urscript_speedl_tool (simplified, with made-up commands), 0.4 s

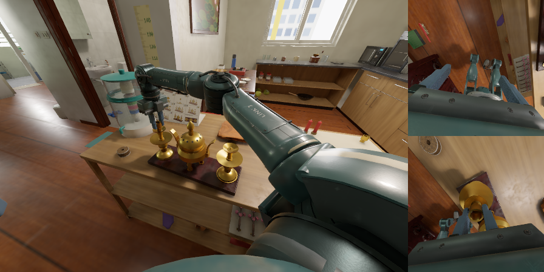R -203 313 517, 0 100 0, 60 0 80, 29. L -299 162 44, 0 100 0, 80 0 60, 110. Base. Head -37 36. Camera 517, 0 59 81, 100 0 0

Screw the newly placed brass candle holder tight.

right: speedl(in_tool([0.000, 0.000, 0.001, -0.01, 0.00, 2.16]), a=5)
right: rq_move(199)
left: speedl(in_tool([0.000, 0.000, 0.000, 0.00, 0.00, 0.00]), a=5)
left: rq_move(0)
set_base([0.000, 0.000, 0.000])
set_head([0.00, 0.00])
